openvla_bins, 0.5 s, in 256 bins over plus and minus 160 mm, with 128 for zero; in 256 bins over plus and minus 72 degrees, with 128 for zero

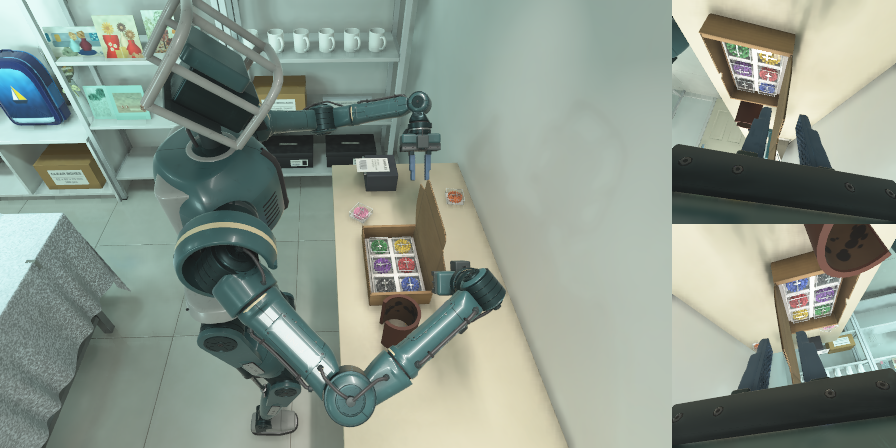R 258 126 922, -3 4 100, -100 2 -4, 30. L 246 -140 1160, 2 100 10, 100 -2 1, 30. Base. Camera 960, 0 -68 -73

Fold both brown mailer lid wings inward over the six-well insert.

130 121 154 128 128 128 69 130 151 133 127 127 127 70 128 128 128
